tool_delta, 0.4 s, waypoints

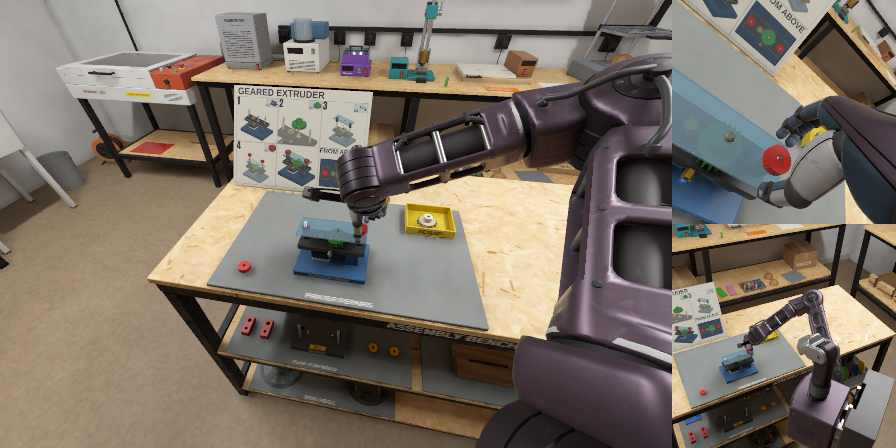R 49 364 397, 0 100 0, 28 0 96, 46, tips 11 10 104, 20 69 105, 6 68 105, -9 34 49, -19 34 45. Base. Head -24 42. Camera 492, 0 67 75, 100 0 0

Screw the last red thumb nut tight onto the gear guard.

R500500498500500501501t501500500i500500500m499500500r500501504l501499503 B500500500 E501500
